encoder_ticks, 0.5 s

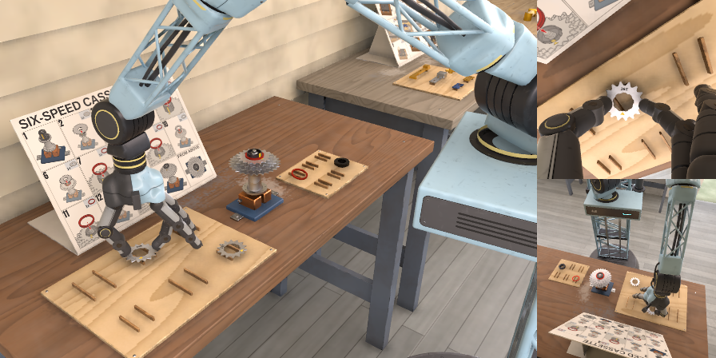R joints -51 53 -32 96 39 42 133, 678 338 33, 0 0 -100, -69 -73 0, 40, tips 0 -34 175, 30 105 171, 0 29 177, -30 106 171. Torso joints 549. Camera 19 995 693, 42 -76 -50, -87 -49 0
1470,2654,1689,3143,2491,2524,3560,40,0,-34,175,30,105,171,0,29,177,-30,106,171,549

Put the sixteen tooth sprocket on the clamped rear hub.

1465,2643,1682,3145,2484,2535,3565,25,0,-27,173,30,95,176,0,18,174,-30,99,175,549
